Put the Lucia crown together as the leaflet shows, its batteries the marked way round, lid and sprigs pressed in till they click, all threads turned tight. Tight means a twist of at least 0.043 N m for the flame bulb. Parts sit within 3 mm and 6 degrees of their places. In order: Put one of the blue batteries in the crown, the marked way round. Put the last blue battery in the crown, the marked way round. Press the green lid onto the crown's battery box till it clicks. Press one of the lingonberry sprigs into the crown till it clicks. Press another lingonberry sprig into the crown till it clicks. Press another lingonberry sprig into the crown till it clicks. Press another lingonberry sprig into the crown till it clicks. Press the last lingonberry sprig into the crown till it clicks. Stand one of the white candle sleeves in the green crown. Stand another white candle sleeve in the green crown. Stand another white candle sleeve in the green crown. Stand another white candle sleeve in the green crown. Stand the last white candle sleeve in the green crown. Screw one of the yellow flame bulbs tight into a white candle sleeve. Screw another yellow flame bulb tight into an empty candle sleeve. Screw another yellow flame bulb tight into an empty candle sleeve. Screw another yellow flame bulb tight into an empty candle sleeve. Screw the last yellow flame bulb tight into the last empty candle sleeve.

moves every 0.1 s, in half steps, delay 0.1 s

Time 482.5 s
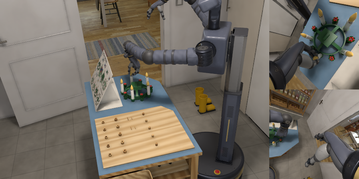C533 R530673750500600500407500536096t515488623i521606624m504606625r487607622l472604602e604657796 L477763711458590513414456526011t519465624i524441626m506438626r490457556l478458550e512701646

Lt492489496
L500500500498502500500
hold
hold
L500500498500522500500
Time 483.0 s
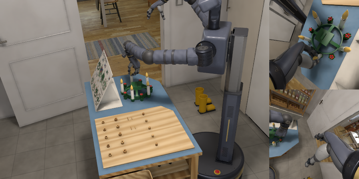C533 R530673750500600500407500536096t515488623i521606624m504606625r487607622l472604602e604657796 L477763711459590515415457530011t519465624i524441626m506438626r490457556l478458550e512701647

L499500496500546500500
L497500497500554502500
L498500498500550502500t492489496i499501499m500509496
L500500498500530500500
L500500500498510500500
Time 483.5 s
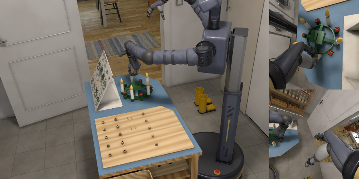C533 R530673750500600500407500536096t515488623i521606624m504606625r487607622l472604602e604657796 L477763711468590530433456560009t517465624i523444624m506438626r490457556l478458550e512701645

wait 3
Lt496495498i501500500m501505498
Lt500499500i500499500m500501500
Lt500502500i500498500m500498500
Lt499503500i499497500m500497500
Lt499504500i500496500m500496500
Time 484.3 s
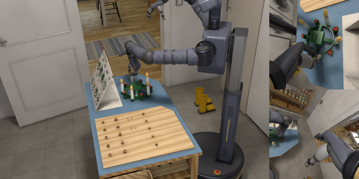C533 R530673750500600500407500536096t515488623i521606624m504606625r487607622l472604602e604657796 L477763711468590529434456561012t519466624i523442624m505437626r490457556l478458550e512700646

Lt498508500i500491501m500493500r500501502l500501501
Lt498507500i501492501r501503503l501502505
Li500493501m501497499r500502506l500501504
Lm501500499r500501504l501502506
Lt499501500i500498500
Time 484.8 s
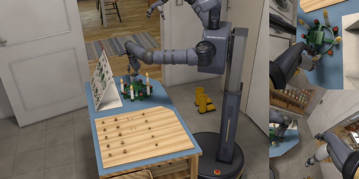C533 R530673750500600500407500536096t515488623i521606624m504606625r487607622l472604602e604657796 L477763711468590529434456561029t516475624i523432625m506430625r490460561l478460555e512700646

Lr500500502l501501504
Lr500500502
Lr500500502
Lr500500502
Lr500500502
L500490500r500500502
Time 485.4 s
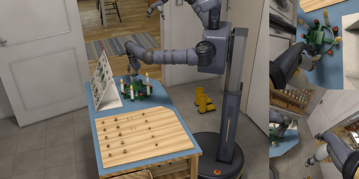C533 R530674750500600500407500536096t515488623i521606624m504606625r487607622l472604602e604657796 L477763711468590529434456561030t515475624i524431625m507430625r490460564l479461559e512700646

L500472500e498478498
L500448500t500509500i500491500m500492500
L502426498t500510500i500490500m500490500
L505408495t500509500m500492500
L512390489
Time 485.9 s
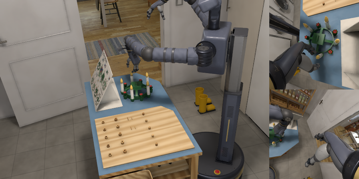C533 R530674750500600500407500536096t515488623i521606624m504606625r487607622l472604602e604657796 L478748710468590529434456561047t515484624i524422625m507421625r490460566l479461559e511692644

L524396480e496444470
L538420469
L540458467
L531498475
L517522486
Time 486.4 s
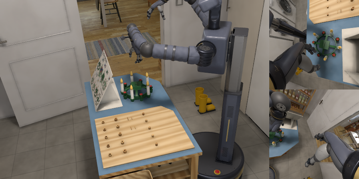C533 R530673750500600500407500536096t515488623i521606624m504606625r487607622l472604602e604657796 L486731704467590529434456561050t515485624i524421625m507421625r490460566l479461559e509684634

L507526496
L502522500
L500514500
L500508500
hold
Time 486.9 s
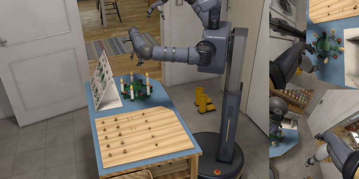C533 R530673750500600500407500536096t515488623i521606624m504606625r487607622l472604602e604657796 L487736703468590529434456561050t515485624i524421625m507421625r490460566l479461559e509686633

hold
hold
hold
hold
hold
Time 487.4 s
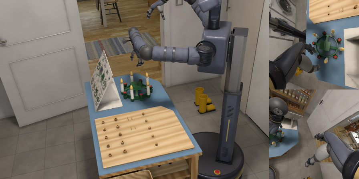C533 R530674750500600500407500536096t515488623i521606624m504606625r487607622l472604602e604657796 L487736703468590529434456561050t515485624i524421625m507421625r490460566l479461559e509686633

hold
hold
hold
hold
hold
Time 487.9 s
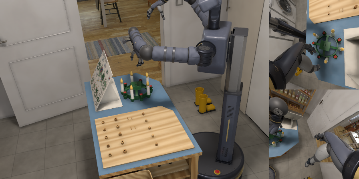C533 R530674750500600500407500536096t515488623i521606624m504606625r487607622l472604602e604657796 L487736703468590529434456561050t515485624i524421625m507421625r490460566l479461559e509686633

done
